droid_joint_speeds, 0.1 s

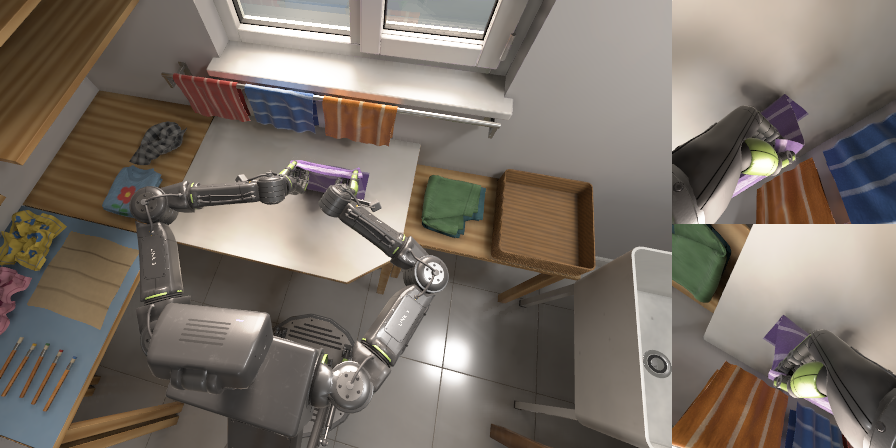R joints 83 26 -70 99 48 -90 -115, 615 -97 998, 98 1 -21, -21 1 -98, 0, tips 15 41 125, 20 52 126, 4 47 126, -12 47 121, -28 49 109. L joints 106 28 -101 100 64 -73 -103, 609 99 996, 97 -1 -22, 22 0 97, 0, tips 17 -42 125, 16 -54 126, 5 -46 125, -13 -47 122, -27 -49 109. Torso joints 330. Base. Camera 95 -231 1887, 36 16 -92, 25 -97 -7

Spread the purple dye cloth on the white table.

[-0.13, 0.08, -0.02, 0.33, 0.10, -0.17, 0.19, 0.99, 0.000, 0.000, 0.000, 0.000, 0.000, 0.000, 0.000, 0.000, 0.000, 0.000, 0.000, 0.000, 0.000, 0.000, 0.000, -0.07, 0.08, 0.00, 0.30, 0.10, -0.12, 0.17, 1.00, 0.000, 0.000, 0.000, 0.000, 0.000, 0.000, 0.000, 0.000, 0.000, 0.000, 0.000, 0.000, 0.000, 0.000, 0.000, -0.002, 0.000, 0.000, 0.00]
